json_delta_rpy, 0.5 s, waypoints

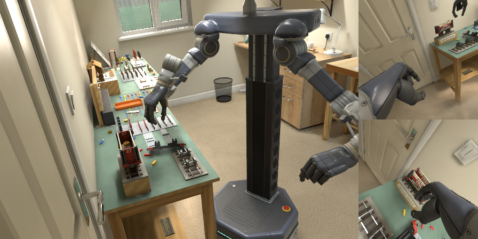R 523 -144 229, 3 1 -100, 99 -13 3, 30, tips 15 25 125, 24 70 126, 6 70 125, -10 40 66, -21 39 60. L 451 448 141, 3 -40 -92, -83 51 -25, 18, tips 15 -24 124, 15 -69 125, 6 -43 74, -10 -40 66, -22 -39 60. Base. Camera 1193 668 719, -63 -65 -43, -67 73 -11

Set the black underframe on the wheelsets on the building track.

{"right": {"position": {"x": -44.1, "y": -67.5, "z": -55.6}, "rotation": {"roll": 1.4, "pitch": -16.1, "yaw": 27.3}, "grip": 0.79, "thumb": {"thumb_x": 0.0, "thumb_y": -23.6, "thumb_z": 0.0}, "index": {"index_x": 0.0, "index_y": 22.8, "index_z": 0.0}, "middle": {"middle_x": 0.0, "middle_y": 22.6, "middle_z": 0.0}, "ring": {"ring_x": -0.1, "ring_y": 0.0, "ring_z": -0.6}, "little": {"little_x": 0.3, "little_y": 0.0, "little_z": 0.0}}, "left": {"position": {"x": -0.2, "y": -0.5, "z": 0.3}, "thumb": {"thumb_x": 0.1, "thumb_y": -0.1, "thumb_z": 0.0}, "index": {"index_x": -0.1, "index_y": -0.2, "index_z": -0.5}, "middle": {"middle_x": -0.1, "middle_y": 0.0, "middle_z": 0.1}, "ring": {"ring_x": 0.0, "ring_y": 0.0, "ring_z": 0.1}, "little": {"little_x": 0.3, "little_y": 0.0, "little_z": 0.1}}, "base": {"forward": -0.1, "left": 0.3, "turn_left": 0.0}}
